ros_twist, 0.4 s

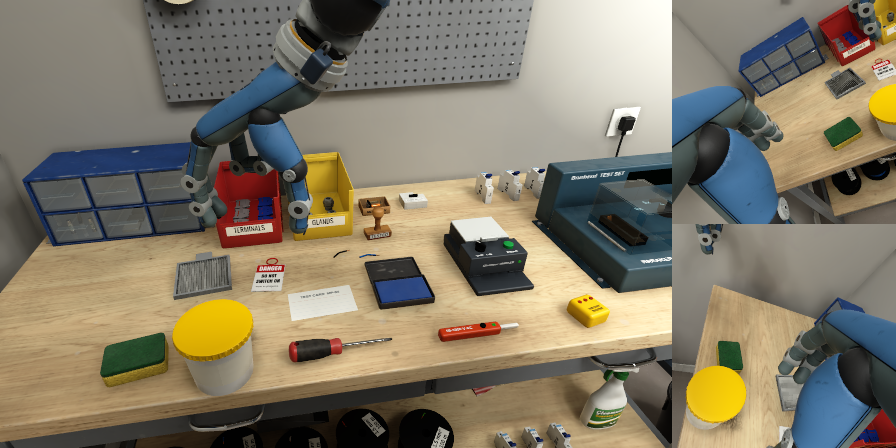R 681 -246 1135, -1 0 -100, 94 34 -1, 111, tips 26 6 198, 42 143 199, 11 143 199, -18 65 106. L 732 146 1148, 0 0 -100, -82 57 0, 154, tips 26 17 196, 37 -167 198, 7 -168 200, -22 -169 194. Camera 263 99 1440, 52 -67 -53, -80 -60 -3

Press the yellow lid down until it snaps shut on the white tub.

finished: true
